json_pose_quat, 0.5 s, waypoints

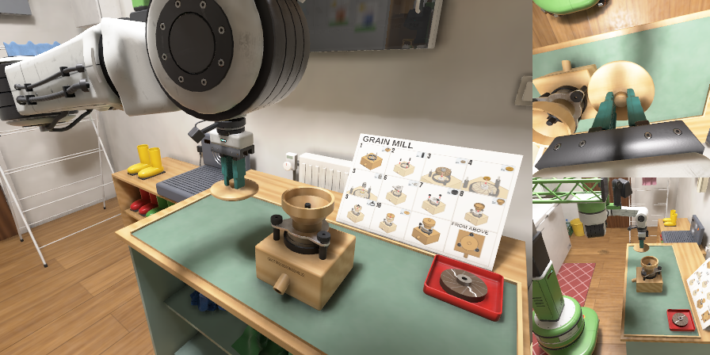R 620 272 235, 0 1 -100, 1 100 1, 22. Camera 149 -194 516, 73 57 -38, 61 -79 -3
{"arm": {"position": [0.620, 0.272, 0.235], "rotation": [0.001, 0.003, 1.000, 0.003], "gripper": 0.022}}

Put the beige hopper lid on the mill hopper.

{"arm": {"position": [0.658, 0.133, 0.281], "rotation": [0.000, 0.004, 1.000, 0.000], "gripper": 0.013}}
